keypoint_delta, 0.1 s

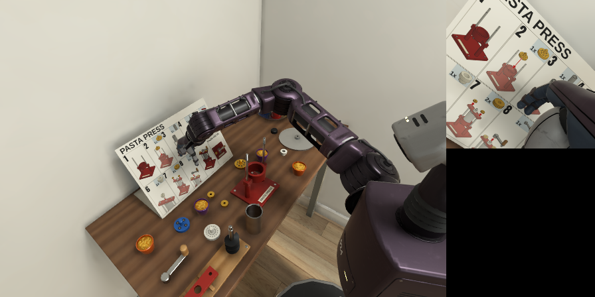R -163 551 598, 1 100 1, -71 0 71, 68, tips 12 -1 105, 20 79 105, 5 80 105, -9 33 56, -18 33 50. Base. Camera 739, -5 65 76, 100 8 0

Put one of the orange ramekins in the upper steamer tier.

R501500501496500503502500497t500500500i500500500m500500500r500500500l500500500 B493529545
